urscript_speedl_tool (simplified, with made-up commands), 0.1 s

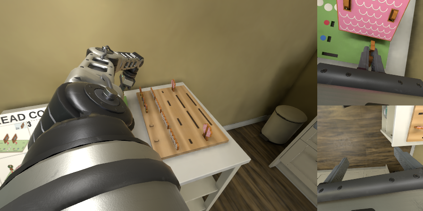R 305 173 113, 0 100 0, -44 0 90, 110. L -218 434 638, -53 84 -15, -28 0 96, 8. Base. Head 64 39. Camera 520, 0 63 78, 100 0 0

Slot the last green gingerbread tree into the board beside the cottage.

right: speedl(in_tool([0.000, 0.000, 0.000, 0.00, 0.00, 0.00]), a=5)
right: rq_move(0)
left: speedl(in_tool([-0.009, -0.005, 0.018, 0.00, 0.00, 0.00]), a=5)
left: rq_move(255)
set_base([0.000, 0.000, 0.00])
set_head([0.00, 0.00])
